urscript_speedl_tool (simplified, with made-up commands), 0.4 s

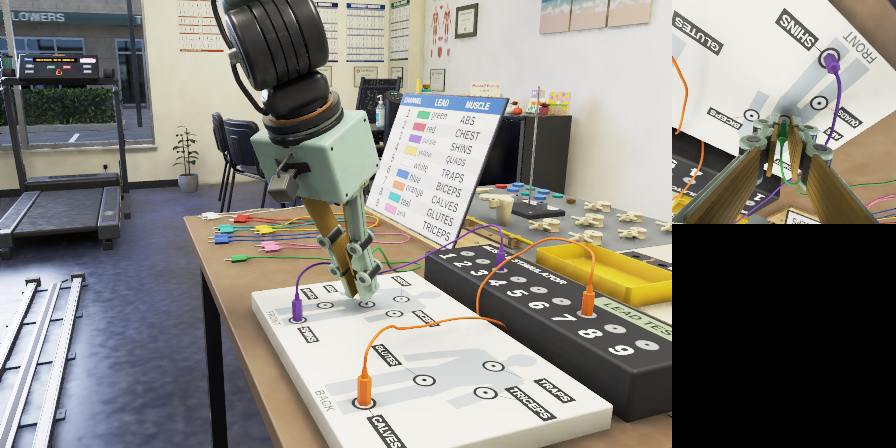R 31 268 723, 27 91 33, -77 0 64, 12. Base. Camera 1117, 0 25 97, 100 0 0

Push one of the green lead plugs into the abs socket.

speedl(in_tool([0.012, 0.000, 0.022, 0.00, 0.00, 0.00]), a=5)
rq_move(255)
set_base([0.000, 0.000, 0.000])
